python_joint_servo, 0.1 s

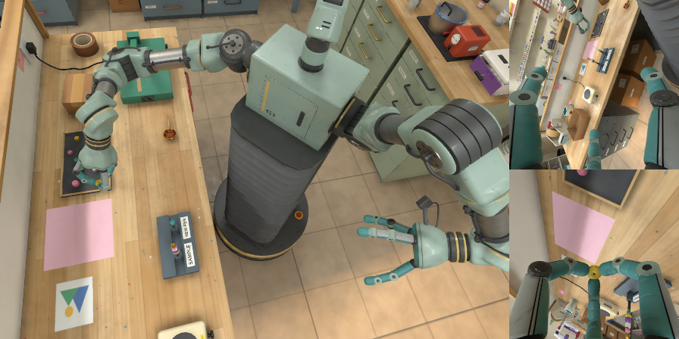R joints 59 56 -47 109 -150 109 58, 551 -328 163, 42 7 -91, -58 79 -21, 16, tips 0 -16 132, 15 8 132, -13 8 132. L joints 148 12 111 117 7 132 28, 330 351 382, 38 -79 -49, -89 -18 -41, 142, tips 0 82 147, 71 -41 147, -71 -41 147. Torso joints 437. Base. Camera 660 190 1037, -44 -19 -88, -57 81 11
right.servo_j([1.034, 0.980, -0.820, 1.907, -2.627, 1.905, 1.019])
right.gripper.move(0.016)
right.move_thumb(0.000, -0.016, 0.132)
right.move_index(0.015, 0.008, 0.132)
right.move_middle(-0.013, 0.008, 0.132)
left.servo_j([2.580, 0.208, 1.930, 2.048, 0.129, 2.310, 0.497])
left.gripper.move(0.142)
left.move_thumb(0.000, 0.082, 0.147)
left.move_index(0.071, -0.041, 0.147)
left.move_middle(-0.071, -0.041, 0.147)
torso.move(0.437)
base.move(0.000, 0.000, 0.000)

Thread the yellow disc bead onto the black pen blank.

right.servo_j([1.181, 0.819, -0.941, 1.937, -2.628, 2.045, 1.061])
right.gripper.move(0.001)
right.move_thumb(0.000, -0.014, 0.131)
right.move_index(0.011, 0.006, 0.130)
right.move_middle(-0.010, 0.006, 0.130)
